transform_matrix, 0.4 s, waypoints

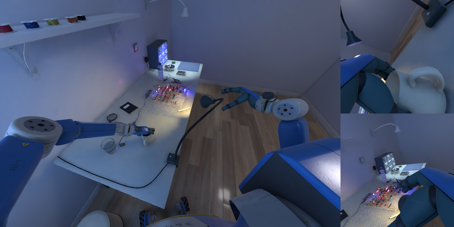R 479 -380 407, 47 69 -54, 86 -49 12, 96, tips 15 -12 123, 21 106 124, 4 106 125. L 621 15 79, 39 -22 -90, 15 97 -17, 72, tips 16 0 125, 22 -87 125, 4 -87 125. Base. Camera 133 -23 742, 68 -18 -71, -26 -97 0
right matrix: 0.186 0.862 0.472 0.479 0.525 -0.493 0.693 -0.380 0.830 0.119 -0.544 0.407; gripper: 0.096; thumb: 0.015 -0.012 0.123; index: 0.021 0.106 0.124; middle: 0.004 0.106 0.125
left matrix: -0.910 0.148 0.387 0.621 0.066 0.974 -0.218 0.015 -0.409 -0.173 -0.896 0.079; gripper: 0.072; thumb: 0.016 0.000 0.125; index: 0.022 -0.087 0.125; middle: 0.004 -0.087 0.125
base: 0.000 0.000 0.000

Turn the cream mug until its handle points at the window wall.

right matrix: 0.184 0.862 0.473 0.479 0.526 -0.493 0.693 -0.380 0.830 0.121 -0.544 0.408
left matrix: -0.905 0.212 0.368 0.620 0.127 0.962 -0.241 0.015 -0.405 -0.172 -0.898 0.074; gripper: 0.057; thumb: 0.015 -0.026 0.124; index: 0.021 -0.072 0.124; middle: 0.004 -0.078 0.124
